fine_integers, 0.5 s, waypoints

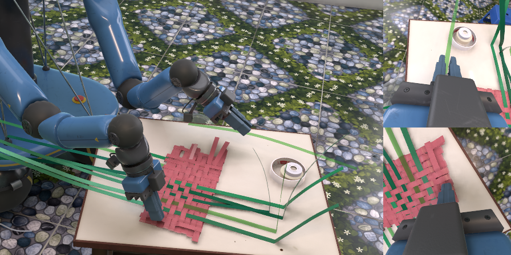R 779 -118 449, 39 13 -91, 34 -94 1, 0. L 721 244 501, 72 42 -55, 52 -86 2, 11. Camera 1404 -740 1373, -53 60 -60, 69 72 10
77943,-11808,44908,-29639,-5184,-6430,0,72090,24410,50106,-24794,-7047,-13438,1140

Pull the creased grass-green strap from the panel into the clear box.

77890,-11715,43872,-29637,-5182,-6234,0,62978,32409,50041,-25034,-5955,-14191,789
